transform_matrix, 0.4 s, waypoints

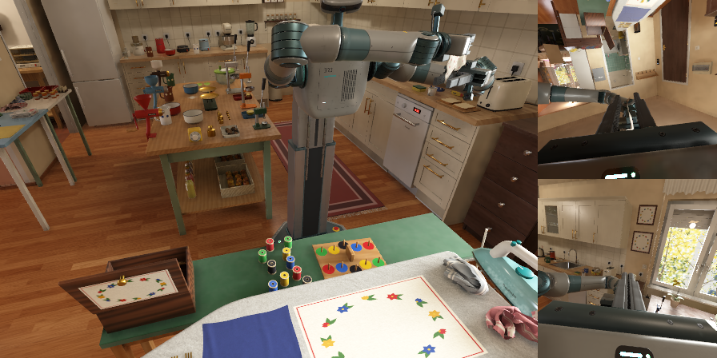R 465 237 1499, -34 94 0, 94 34 0, 2. L 491 164 1382, 35 -94 0, 94 35 0, 30. Base. Camera 1242 -607 1633, -82 21 -54, 27 96 -3
right matrix: 0.003 0.940 -0.341 0.465 -0.003 0.341 0.940 0.237 1.000 -0.002 0.003 1.499; gripper: 0.002
left matrix: 0.000 0.938 0.347 0.491 -0.004 0.347 -0.938 0.164 -1.000 -0.002 0.003 1.382; gripper: 0.030
base: 0.000 0.000 0.000

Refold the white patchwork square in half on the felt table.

right matrix: 0.003 0.940 -0.341 0.465 -0.002 0.341 0.940 0.237 1.000 -0.002 0.003 1.499; gripper: 0.000
left matrix: -0.002 0.938 0.347 0.488 -0.005 0.347 -0.938 0.163 -1.000 -0.003 0.004 1.382; gripper: 0.060
